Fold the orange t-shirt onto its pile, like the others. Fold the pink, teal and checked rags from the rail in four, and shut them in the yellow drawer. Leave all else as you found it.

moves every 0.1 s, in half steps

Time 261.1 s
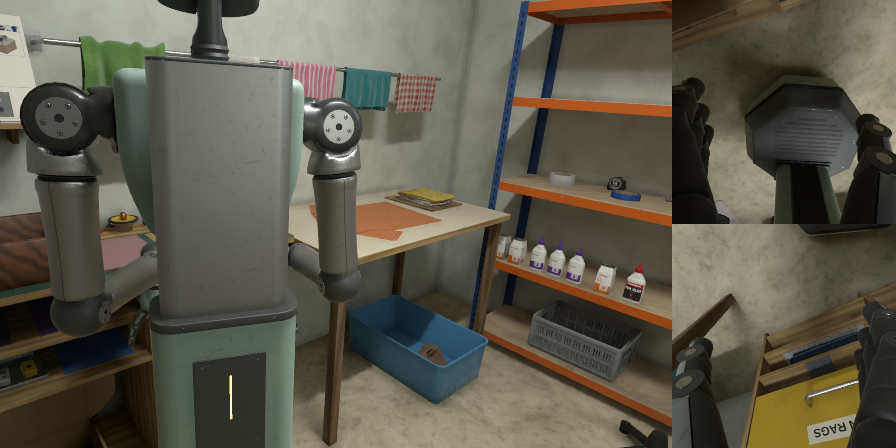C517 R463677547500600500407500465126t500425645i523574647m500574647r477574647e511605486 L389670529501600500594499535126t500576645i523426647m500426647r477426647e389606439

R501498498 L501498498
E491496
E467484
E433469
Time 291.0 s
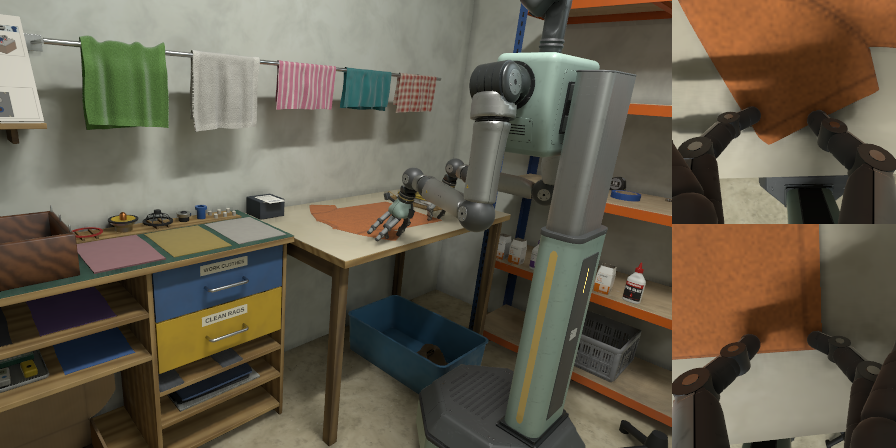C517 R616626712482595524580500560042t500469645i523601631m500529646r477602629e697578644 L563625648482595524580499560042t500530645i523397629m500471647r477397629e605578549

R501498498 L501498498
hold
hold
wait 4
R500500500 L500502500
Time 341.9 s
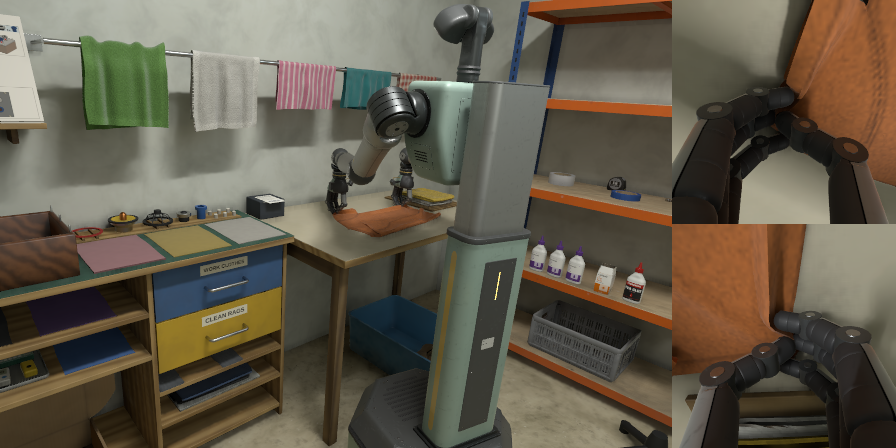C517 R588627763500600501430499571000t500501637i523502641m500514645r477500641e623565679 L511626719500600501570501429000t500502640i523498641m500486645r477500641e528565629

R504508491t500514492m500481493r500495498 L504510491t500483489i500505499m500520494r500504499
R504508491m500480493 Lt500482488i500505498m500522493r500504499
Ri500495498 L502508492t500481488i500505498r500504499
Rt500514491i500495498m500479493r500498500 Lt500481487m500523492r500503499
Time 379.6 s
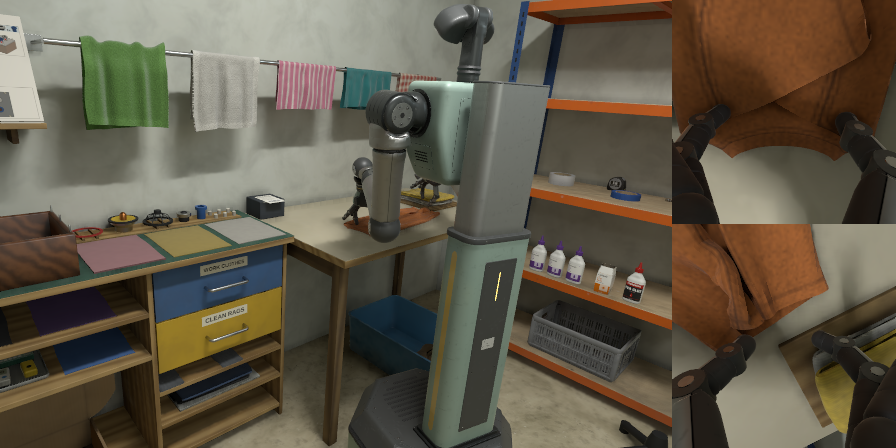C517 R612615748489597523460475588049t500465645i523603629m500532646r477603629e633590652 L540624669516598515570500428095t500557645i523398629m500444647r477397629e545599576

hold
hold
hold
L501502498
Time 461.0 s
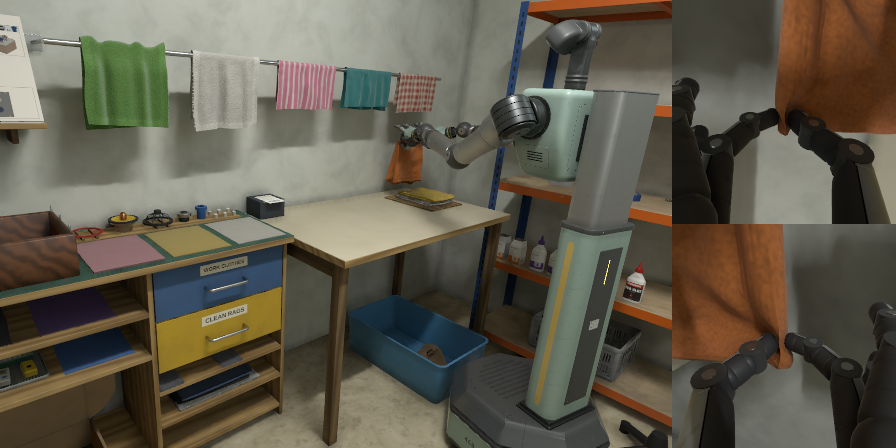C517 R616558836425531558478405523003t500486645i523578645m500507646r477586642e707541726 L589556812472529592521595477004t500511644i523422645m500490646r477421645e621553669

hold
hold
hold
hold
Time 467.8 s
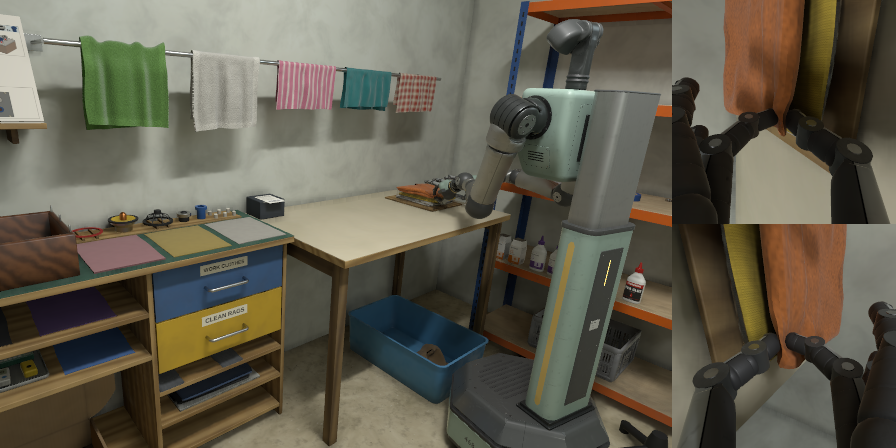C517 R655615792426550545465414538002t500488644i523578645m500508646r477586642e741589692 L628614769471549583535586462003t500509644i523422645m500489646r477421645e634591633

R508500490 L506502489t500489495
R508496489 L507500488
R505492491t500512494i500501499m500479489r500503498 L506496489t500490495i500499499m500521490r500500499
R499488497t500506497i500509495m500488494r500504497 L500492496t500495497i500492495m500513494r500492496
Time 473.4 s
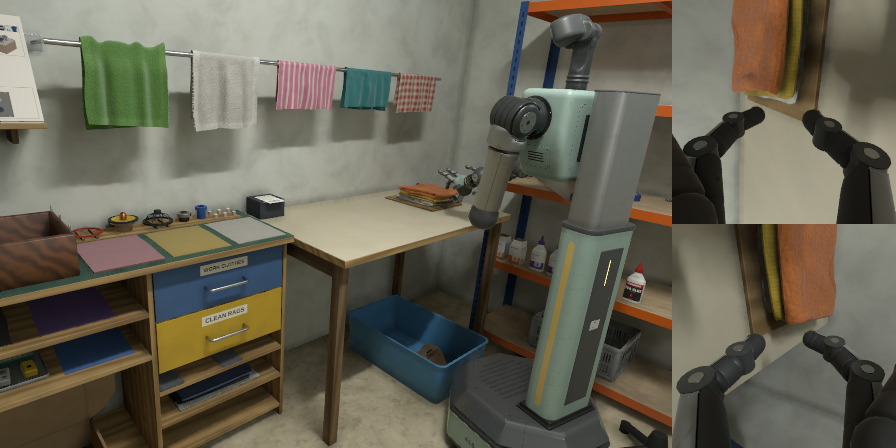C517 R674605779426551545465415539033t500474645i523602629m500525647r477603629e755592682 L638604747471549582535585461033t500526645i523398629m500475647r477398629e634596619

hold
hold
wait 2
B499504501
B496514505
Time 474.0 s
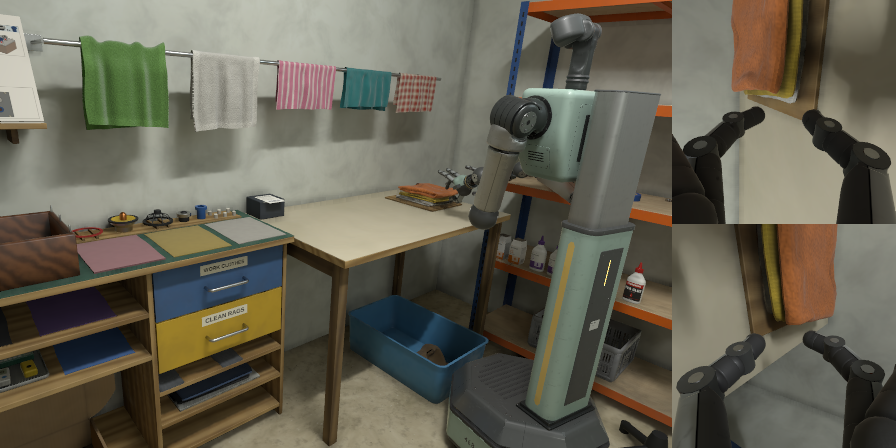C517 R673606779426551544465415539033t500474645i523602629m500525647r477603629e755592682 L638604747471549582535585461033t500526645i523398629m500475647r477398629e634596618

B492528510
B488541516
B485551519
B483555521
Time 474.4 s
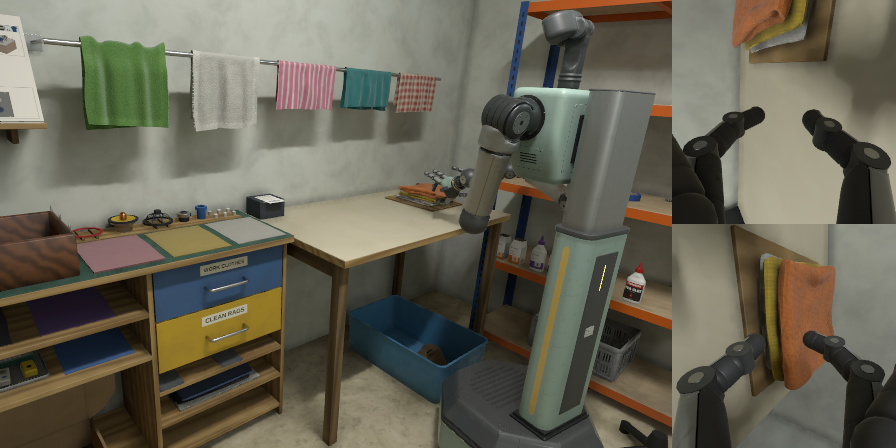C517 R650605763424551541463415537033t500474645i523602629m500525647r477603629e739593672 L616604729467549581537585463033t500526645i523398629m500475647r477398629e622596603

B484554521
R506500503 L506498503 B485550519
B488541515
B491530512
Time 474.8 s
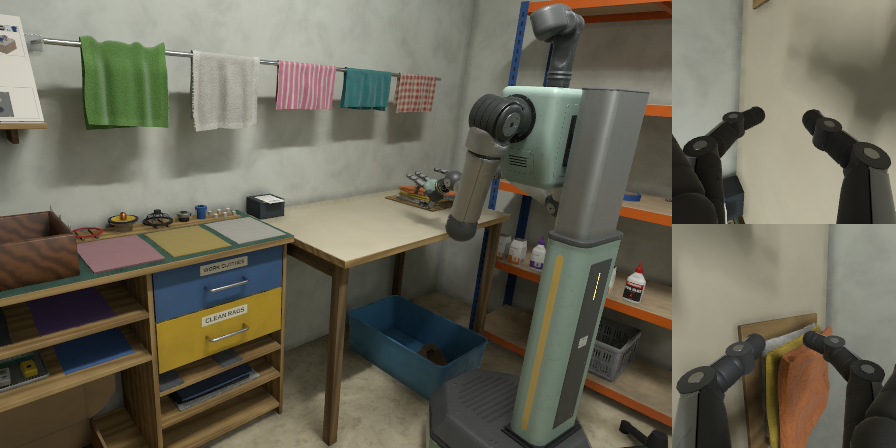C517 R629605747422551537461415535033t500474645i523602629m500525647r477603629e720592658 L597604711463549579539585465033t500526645i523398629m500475647r477398629e606596583

B496515507
B499506502
B499507501
B498516501
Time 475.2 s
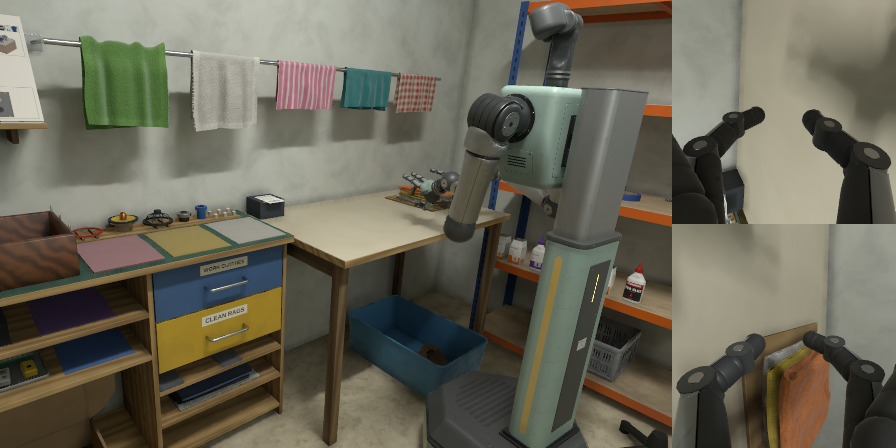C517 R624606743421551536461415535033t500474645i523602629m500525647r477603629e715592655 L592604707462549578539585465033t500526645i523398629m500475647r477398629e603596579

B496526503
B495535504
B494543505
B494549505
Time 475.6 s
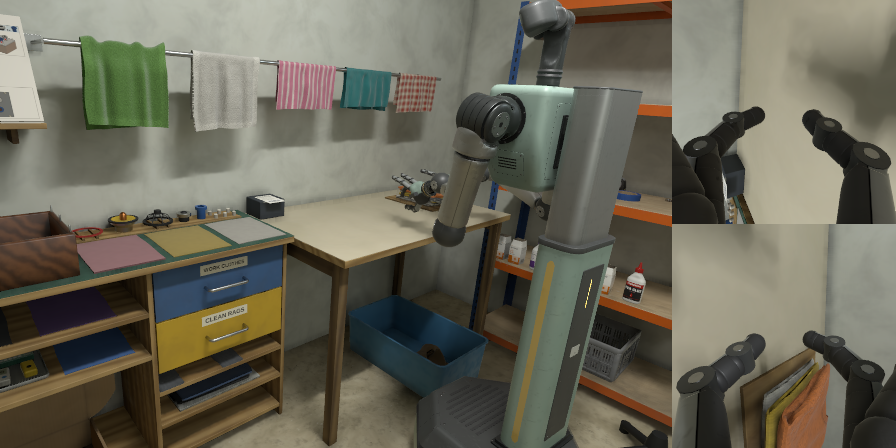C517 R611605732421551535460415534033t500474645i523602629m500525647r477603629e704593645 L580604696461549578539585466033t500526645i523398629m500475647r477398629e592596568

B493554506
B492558506
B491563507
B491565507
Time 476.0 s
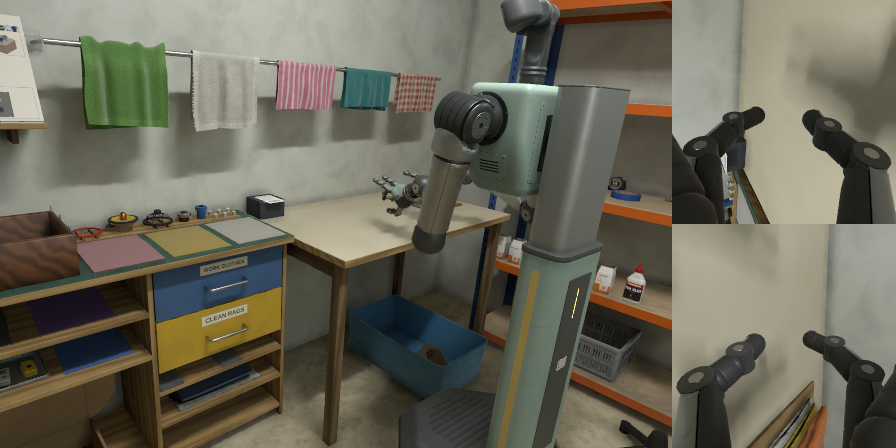C517 R587605711420551533460415533033t500474645i523602629m500525647r477603629e684592629 L556604674460549577540585467033t500526645i523398629m500475647r477398629e574596549

B491568508
B490570508
B490570508
B491568507
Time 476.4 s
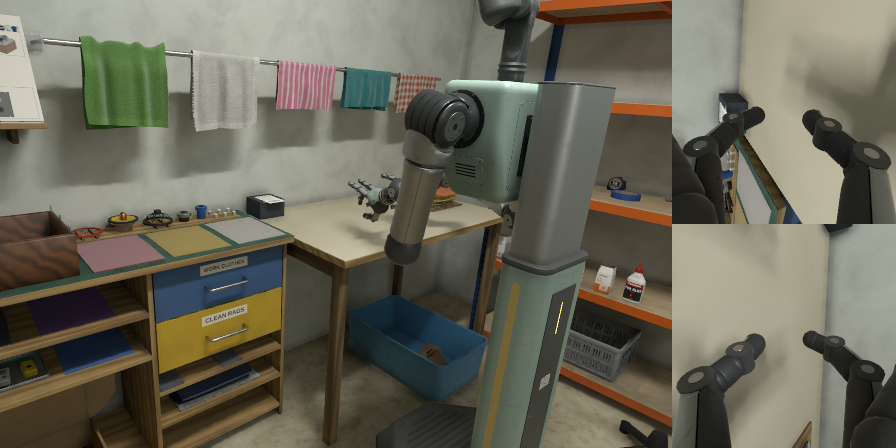C517 R561605688420551532459415532033t500474645i523602629m500525647r477603629e661592608 L532604651458549576541585468033t500526645i523398629m500475647r477398629e552596526

B492566507
B492563507
B492559507
B492552506
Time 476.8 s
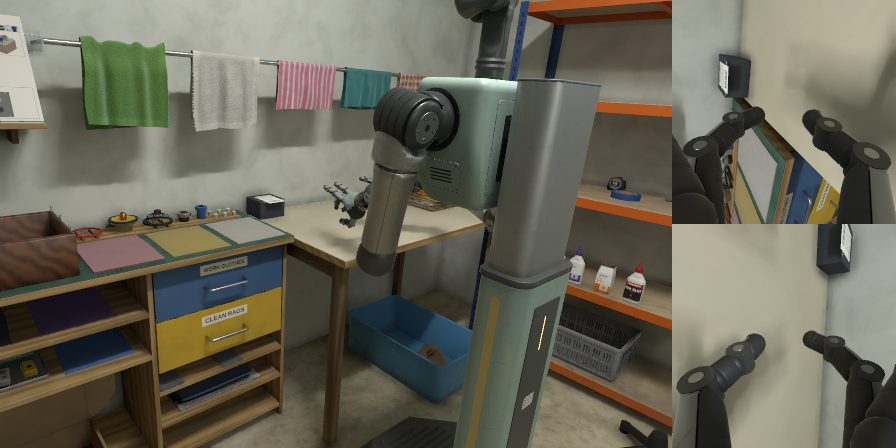C517 R539605668419551530458415531033t500474645i523602629m500525647r477603629e639592589 L510604629456549575542585469033t500526645i523398629m500475647r477398629e533596505

B493545505
B495539504
B496533504
B497524503
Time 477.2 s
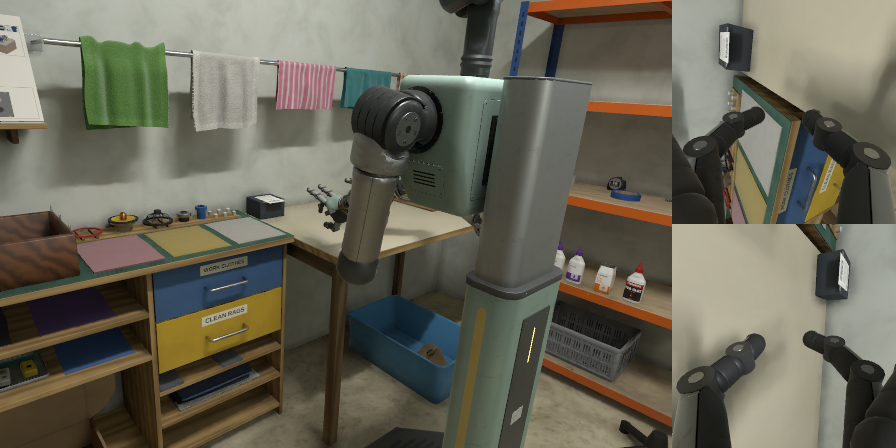C517 R527605656419551529458415531033t500474645i523602629m500525647r477603629e626592577 L499604617456549575542585469033t500526645i523398629m500475647r477398629e521596491

B498516502
B499507501
hold
hold
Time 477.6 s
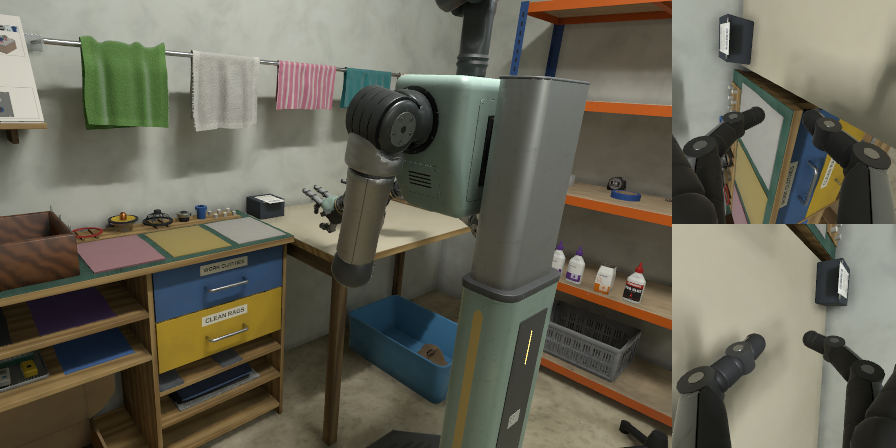C517 R524605653419551529458415531033t500474645i523602629m500525647r477603629e623592574 L495604614455549575542585469033t500526645i523398629m500475647r477398629e518596487

hold
hold
hold
E498506
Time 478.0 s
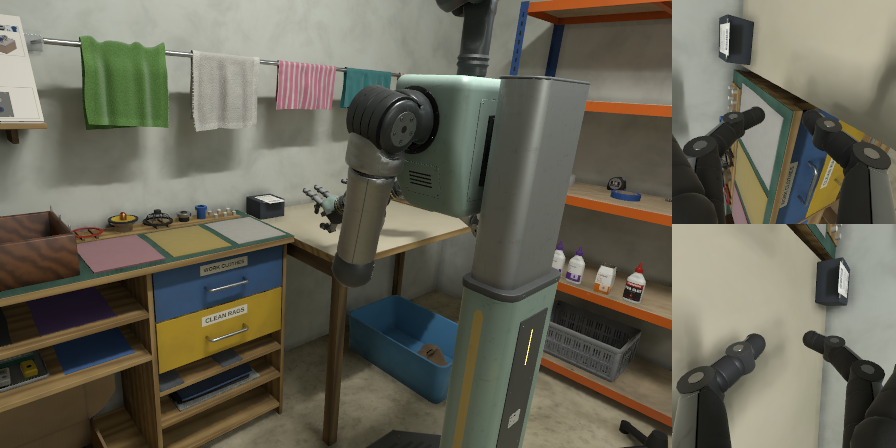C517 R524605653419551529458415531033t500474645i523602629m500525647r477603629e623592574 L495604614455549575542585469033t500526645i523398629m500475647r477398629e518596488

E494527
E487557
E481582
E480589
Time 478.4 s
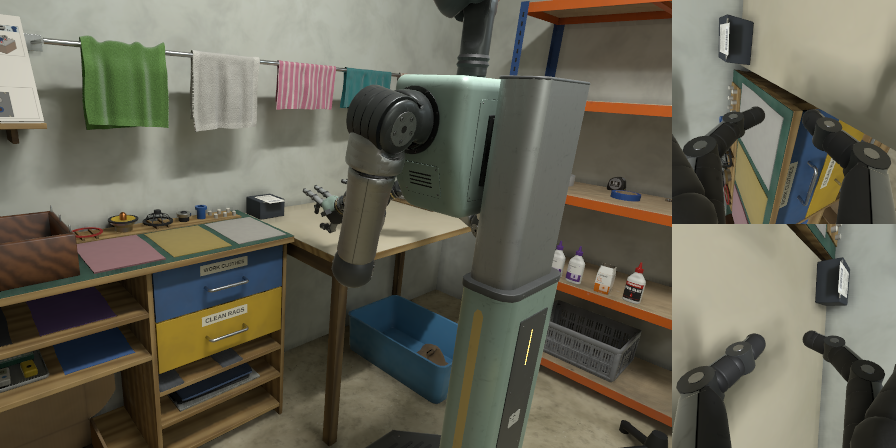C517 R524605653419551529458415531033t500474645i523602629m500525647r477603629e623592574 L496604614455549575542585469033t500526645i523398629m500475647r477398629e518596488

E483574
hold
hold
hold
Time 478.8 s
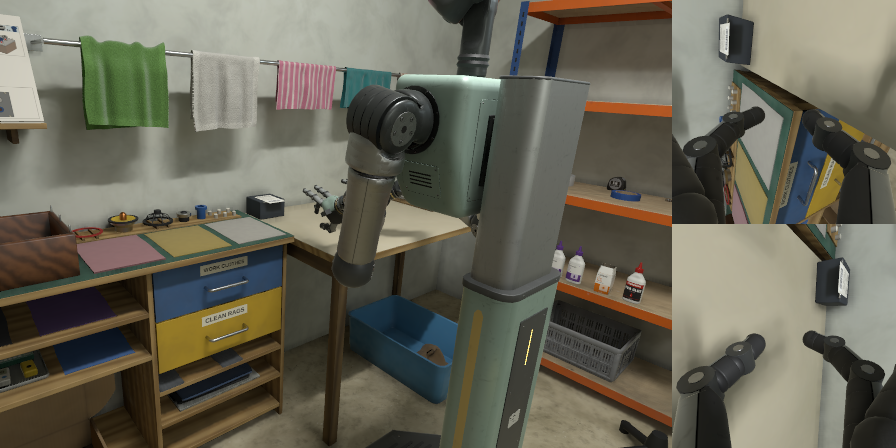C517 R524605653419551529458415531033t500474645i523602629m500525647r477603629e623592574 L496604614455549575542585469033t500526645i523398629m500475647r477398629e518596488

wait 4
Lt500502500m500499500r500500501
Lt500512503i500506505m500489503r500506505
Lt500529504i500516511m500473503r500516511
Lt500541501i500523515m500459500r500524515
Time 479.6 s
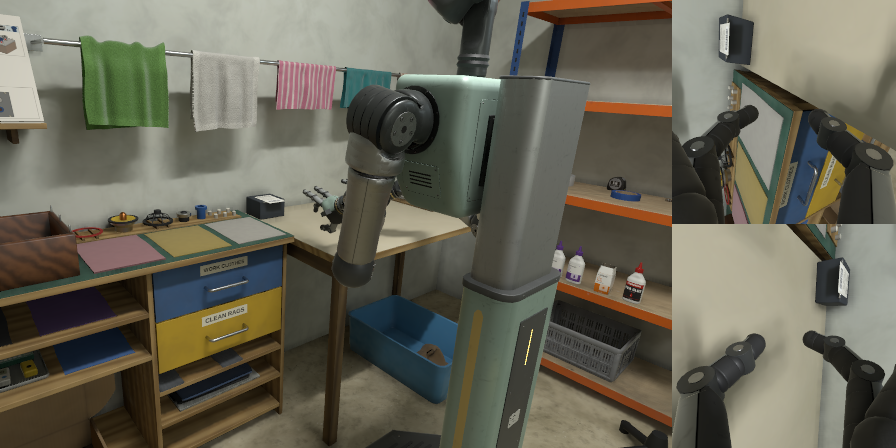C517 R524605653419551529458415531033t500474645i523602629m500525647r477603629e623592574 L496604614455549575542585469045t500532647i523401632m500469649r477401632e518596488

Lt500537498i500522513m500462497r500522513
Lt500525496
Lt500514496i500508503
Lr500503501
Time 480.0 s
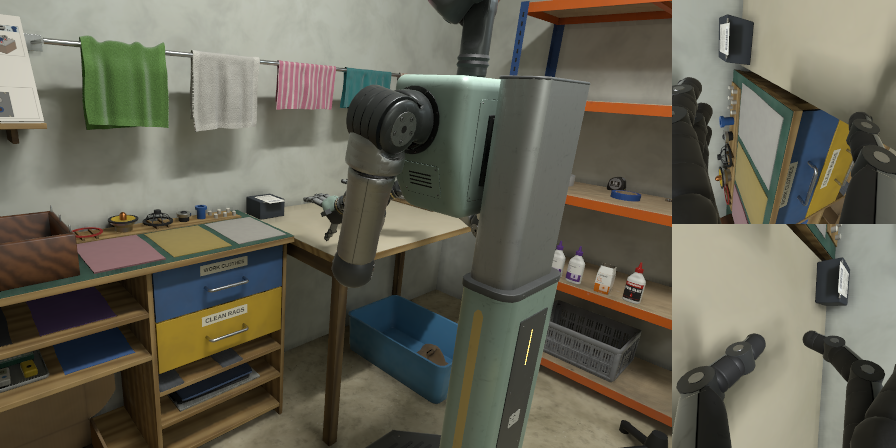C517 R524605653419551529458415531033t500474645i523602629m500525647r477603629e623592574 L496604614455549575542585469125t500570647i523424646m500428648r477424646e518596488

Lt500504498
R500496497 L497498491t500502499r500501500
R501490499501504501500 L486498477499502501500t500496501i500503501m500503500r500503501
R501482501503508500500 L475498460t500499500i500503500m500502500r500502500
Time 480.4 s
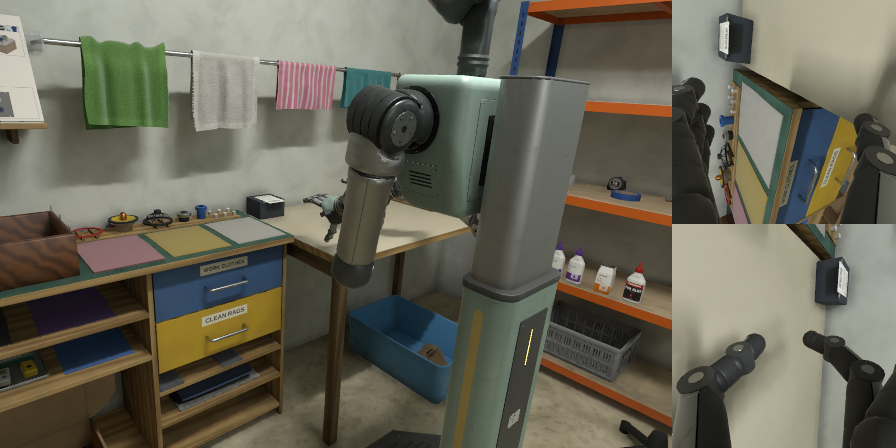C517 R524605653419550529458415531033t500474645i523602629m500525647r477603629e623593573 L495604613455549575542585469126t500574645i523426647m500427647r477426647e517596486

R500476500504510501500 L466500444496502501500t500498500i500501500m500500499r500501500
R500472500504510501500 L462502437496502501500t500497501i500502500m500501500r500502500
R501474501506510500500 L462502440497504503500t500500499r500501499
R501474504506510500500m500499500 L460504441497504503500t500497499i500504500m500504500r500504500
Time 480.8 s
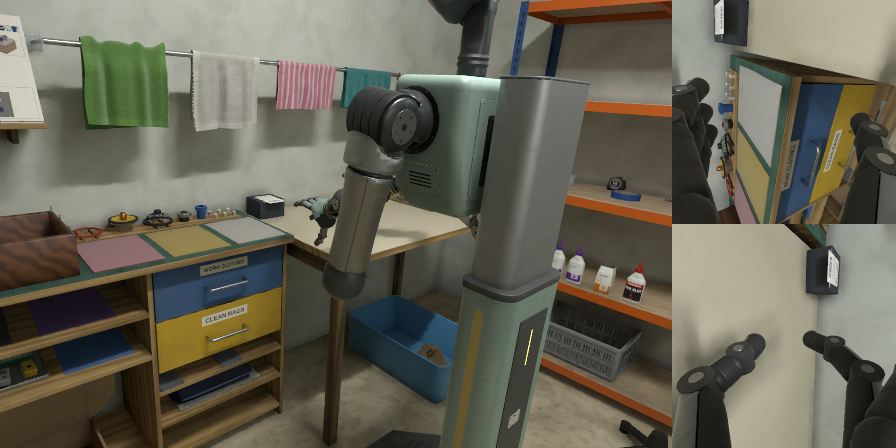C517 R524600654421549537461413531033t500474645i523602629m500525647r477603629e623594571 L487605600456551574540585465124t500571646i523430647m500429647r477430647e512598474

R501474504504512501500 L459506443494504503500i500504500m500504500r500504500
R500472503504512501500 L459506445494504503500t500495499i500504499m500506499r500504499
R500474503506512503500 L461506448497502503500t500497500i500504500r500504500e473494443
R500474503506510503500t500501500 L463510450497502503500t500495500i500504500m500504500r500504500
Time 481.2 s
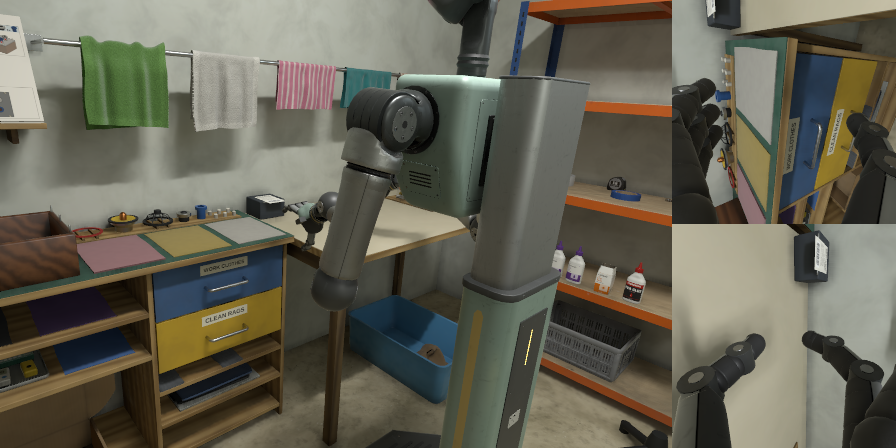C517 R524595655424547544464412532032t500474645i523602629m500524647r477603629e622595569 L479606590457552574537585462114t500567645i523435647m500435647r477435647e507598460

R500474503504510501500 L461510454496502501500t500495500i500505500m500505500r500505500
R499472504504510501500 L461512457496500501500m500505500
R500474506503508500500 L460518458497498503500t500494500i500504500m500505500r500504500
R500474506503508500500 L460526458499494504500t500497500i500504500m500505500r500504500
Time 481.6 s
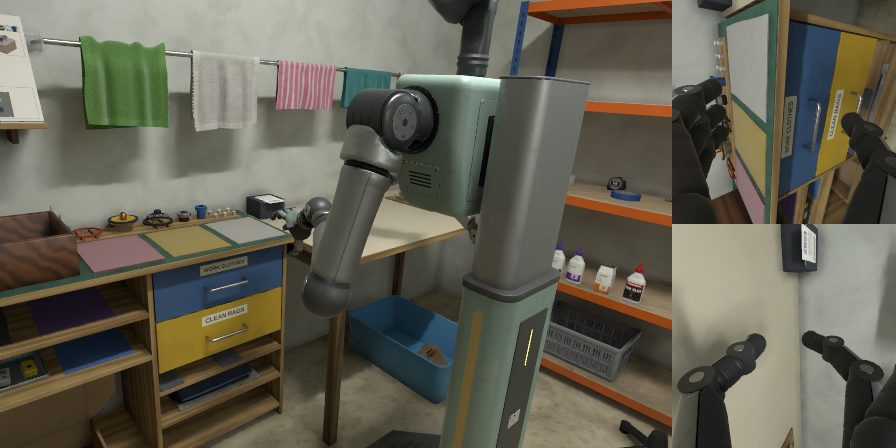C517 R524589657427545552468411532031t500475645i523602629m500524647r477603629e620595568 L469610579456554572535584459103t500561645i523440647m500441647r477440647e503596450

R499474504504508501500 L460534458497492503500t500494500i500504500m500505500r500505500
R499474504504506501500 L461538460497492503500t500497500i500504500m500505500r500505500
R498474507503506500500 L460544461497492503500i500505500m500505500r500505500
R498476507504506499500 L462550464499494504500t500497500i500505500m500505500r500505500
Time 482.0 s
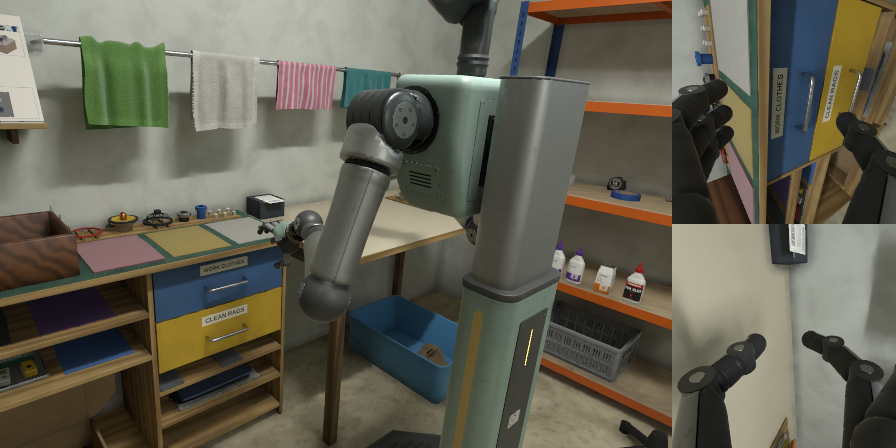C517 R524584658429543556470410531031t500475645i523602629m500524647r477603629e618595568 L461617572451554569536584459093t500557645i523445647m500446647r477445647e502594442

R498476507503508500500 L464554465499494504500i500505500m500505500r500505500
R498472507503508500500 L464554468497492503500t500495499i500505500m500505500r500505500
R496470507504506501500 L468554475497492503500t500497500i500505500m500504500r500505500
R497470508504506501500 L469554480497492503500t500495500i500505500m500505500r500505500
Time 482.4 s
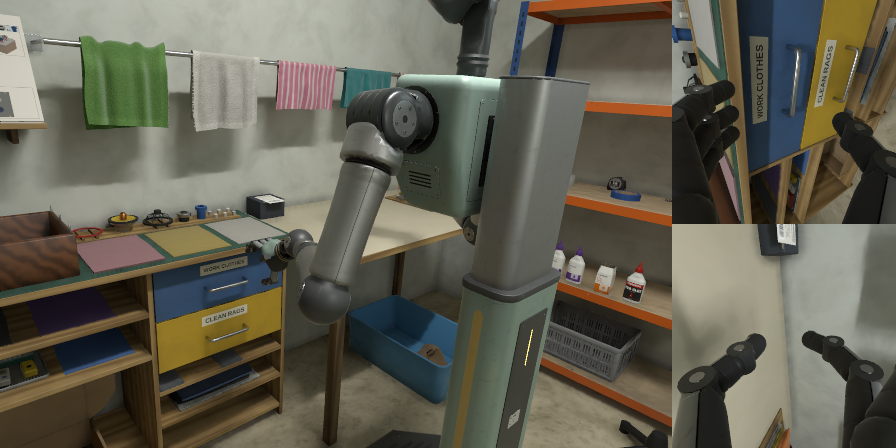C517 R523579660432542560471409530031t500475645i523602629m500524647r477603629e616595569 L453629565447554565536584460084t500554645i523451647m500452646r477451647e503593439

R498470510504508501500 L472552488i500505500m500504500r500505500
R497466511506508500500 L473552495499498501500t500494500i500505500m500505500r500505500
R497462511504508501500 L473554504t500492500i500505500m500505500r500505500
R498460513504508501500 L474554511t500490500i500505500m500505500r500505500e488504528
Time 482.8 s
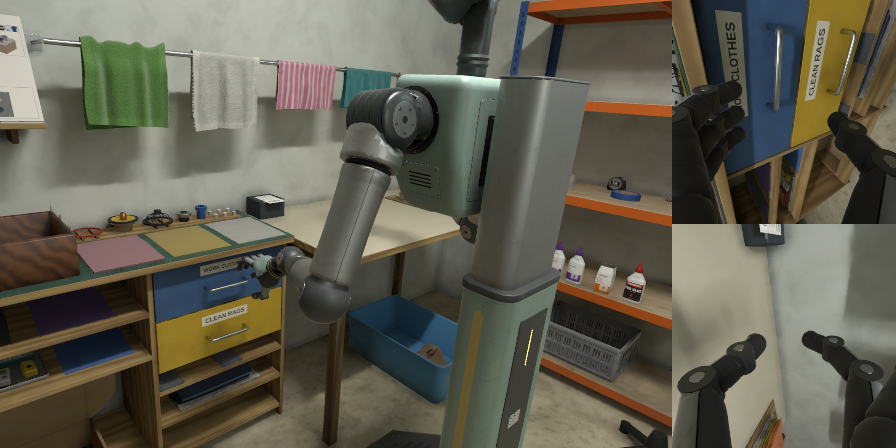C517 R522571663436539566474408529031t500475645i523602629m500524647r477603629e614594572 L446643563444554563536584460073t500548645i523457647m500458646r477457647e502594442

R497462514504508501500 L474552516t500491500i500505500m500505500r500505500
R498466513504508501500 L478544518t500492500i500505500m500505500r500505500
R498472510504506501500 L486534517t500496500i500504500r500504500
R500478506 L491524511i500502500m500502500r500502500
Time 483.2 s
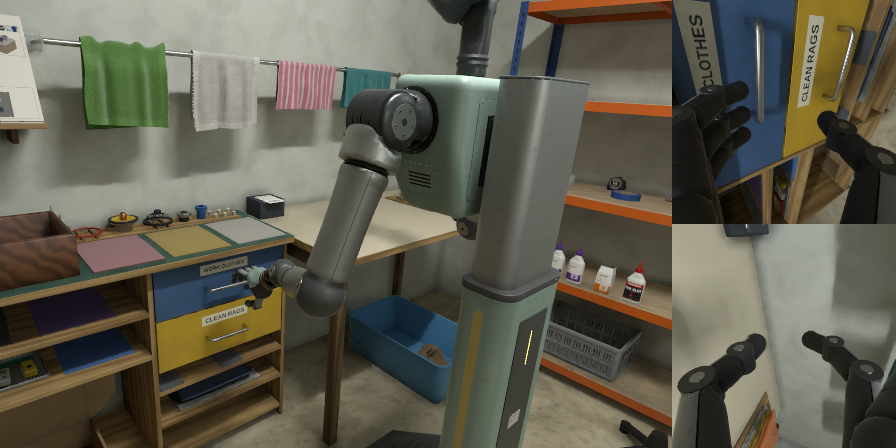C517 R521565666439537570476407528031t500475645i523602629m500524647r477603629e613592576 L441652567444554563536584460059t500540645i523462647m500463646r477462647e501595449

L496510504
R501496499 Lt500496499i500502500m500502500r500502500
Lt500499500i500501500m500501500r500501500
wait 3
R503498500 L501500499
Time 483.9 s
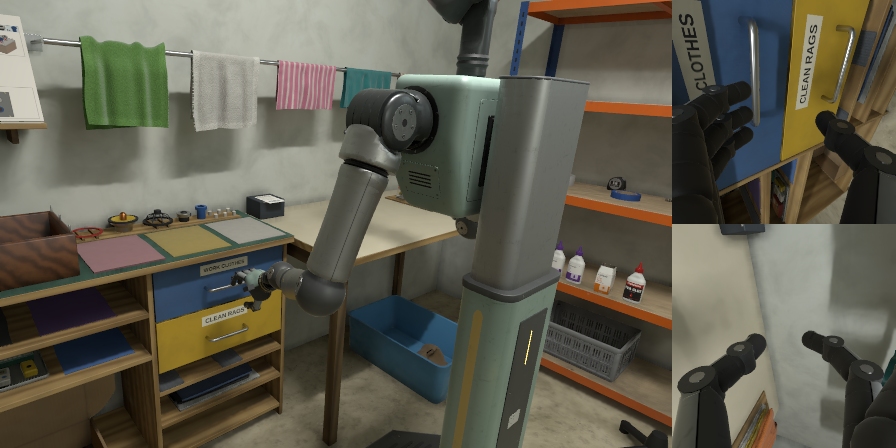C517 R521563667439536571476407528031t500475645i523602629m500524647r477603629e612592577 L440654568444554563536584460056t500538645i523464647m500465647r477464647e501595450

hold
R503498500 L501498501
hold
hold
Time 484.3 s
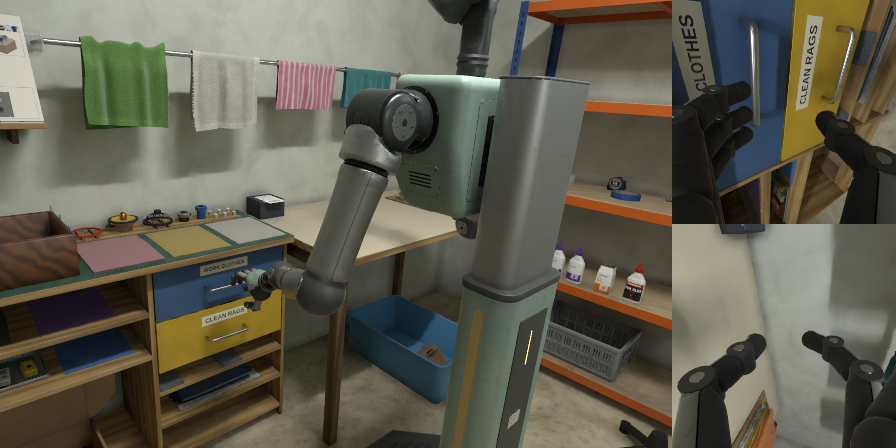C517 R522563667439536571476407527031t500475645i523602629m500524647r477603629e612592577 L440654568444554563536584460056t500538645i523464647m500465647r477464647e501595450

hold
R501502499e496506499 L501504499
R501514499e496516499 L501514499e499516501
R501528499500502500500e500530500 L501528499e499530501
R501540499e503538500 L499540499e499538501
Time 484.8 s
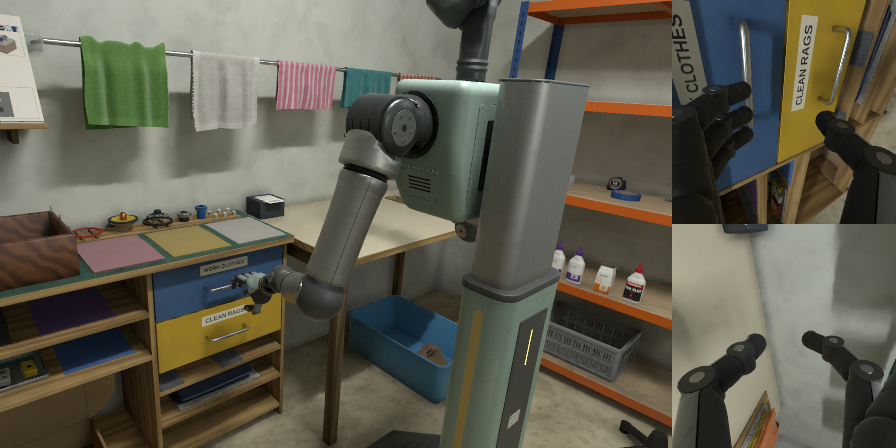C517 R522567667440536571476407528031t500475645i523602629m500524647r477603629e612595576 L440658568444554563536584459056t500538645i523464647m500465647r477464647e501598451

R500548497e506542497 L501548499e500542506
R500548497e506542497 L501548499e500542506
R501542499e503540500 L501542499e500542503
R501540499e500540503 L501538499e500542503
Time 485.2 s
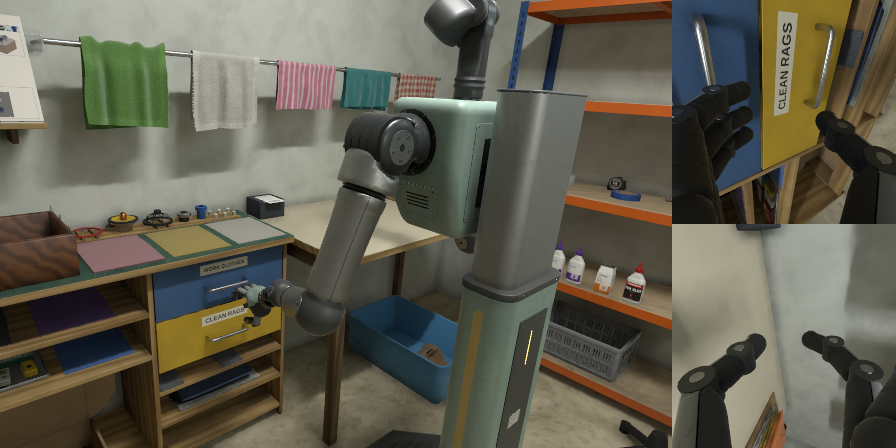C517 R522577667440536571477407528031t500475645i523602629m500524647r477603629e613604576 L440669568444554563536584460056t500538645i523464647m500465647r477464647e501607451

R501538499e499540501 L501538499e500542503
R501536499e499540501 L500538500e500540503
R501538499e499540501 L500538500e500540503
R501538499e499540501 L500538500e499542501
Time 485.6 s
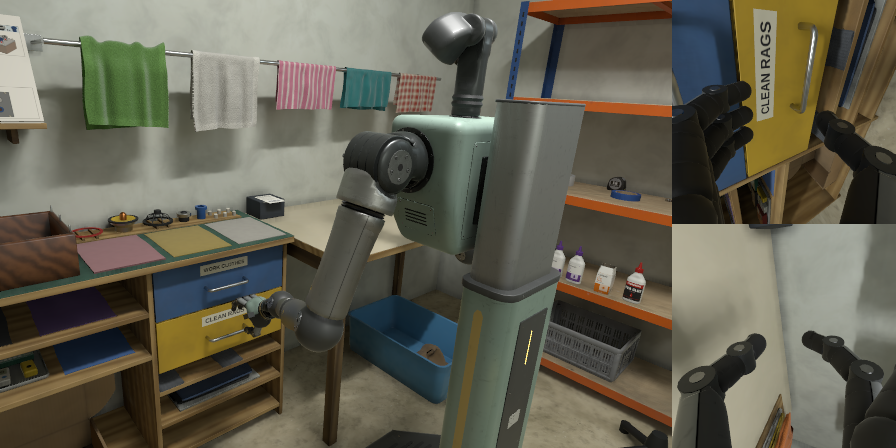C517 R522586667440536571476407528031t500475645i523602629m500524647r477603629e613613576 L440678568444554563536584460056t500538645i523464647m500465647r477464647e501616451

R501538499e499540501 L501538499e499540501
R501536499e499540501 L501538499e499540501
R500536497e499540501 L500536497e500540500
R501536499e499540501 L500536497e500540500
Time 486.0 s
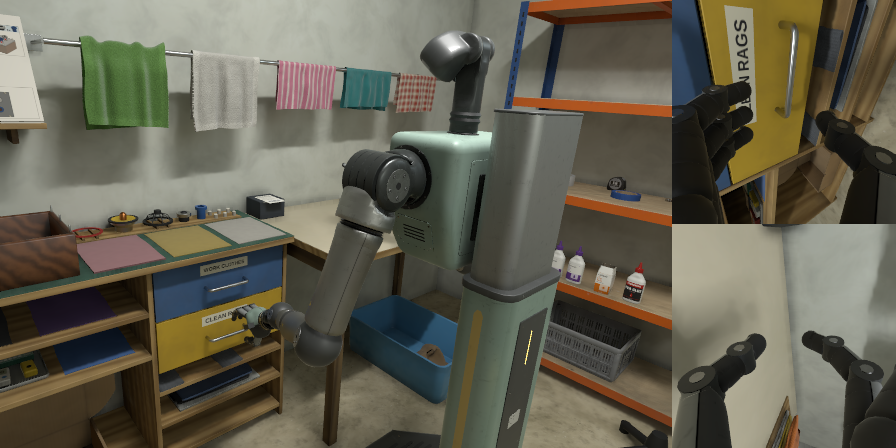C517 R522595667440536571476407528031t500475645i523602629m500524647r477603629e613622576 L440686568444554563536584460056t500538645i523464647m500465647r477464647e501625451

R501530499e494540503 L501532499e499540499
R501518499e491532505 L500518500e497532497
L500506500
hold
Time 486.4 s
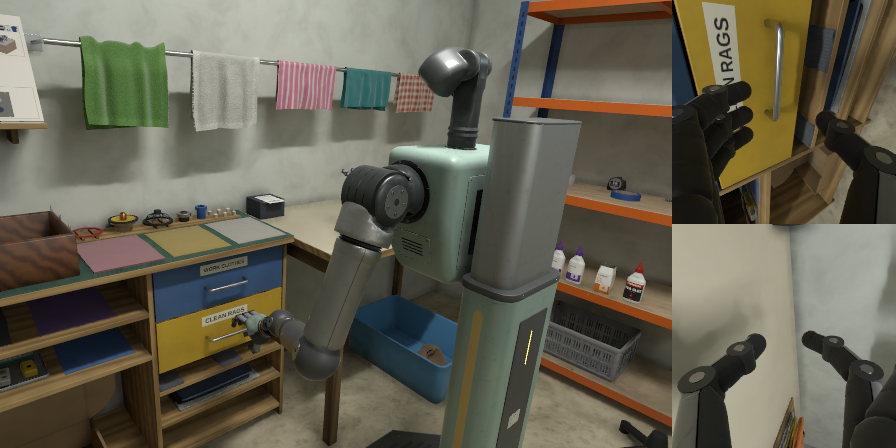C517 R522599667440536571476407528031t500475645i523602629m500524647r477603629e612628576 L440691568444554563536584460056t500538645i523464647m500465647r477464647e500632450

hold
hold
hold
L494504506501500501500
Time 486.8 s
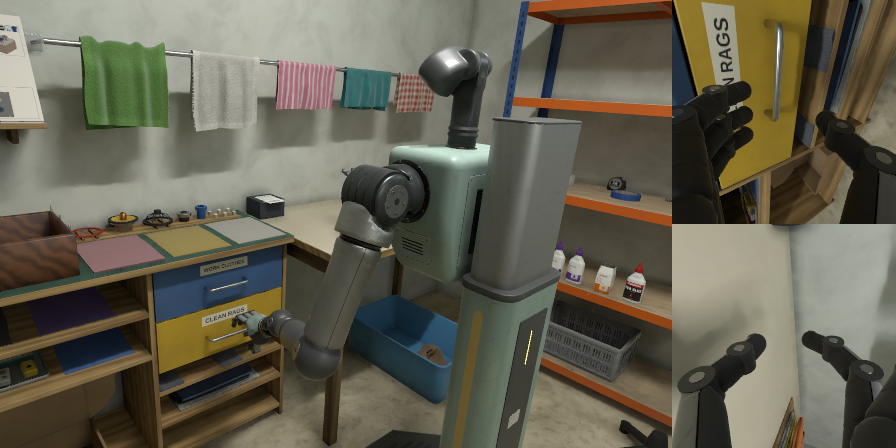C517 R522599667440536571476407528031t500475645i523602629m500524647r477603629e612628576 L440691568444554563536584460056t500538645i523464647m500465647r477464647e500631450

L487508512
L483512519504500501500
L478516524506500503500
L478516524
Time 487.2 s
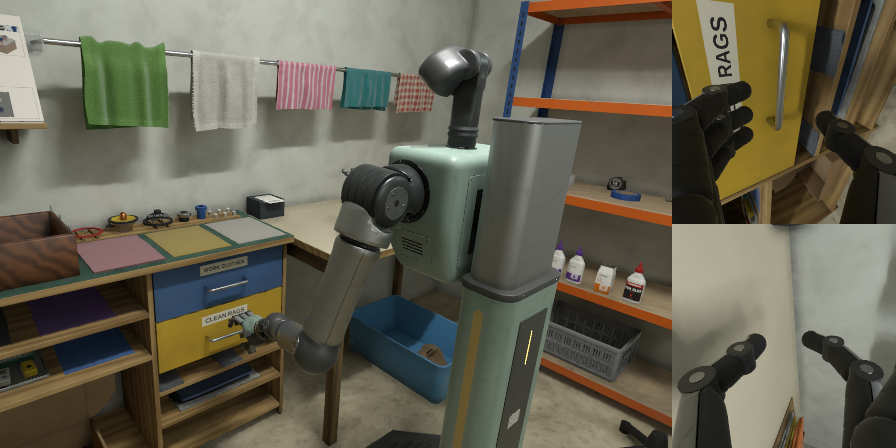C517 R522599667440536571476407528031t500475645i523602629m500524647r477603629e612628576 L436694573443551564535586462056t500538645i523464647m500465647r477464647e500632456

L481514521503500503500
L486510517
L490508513501500501500
L494504506
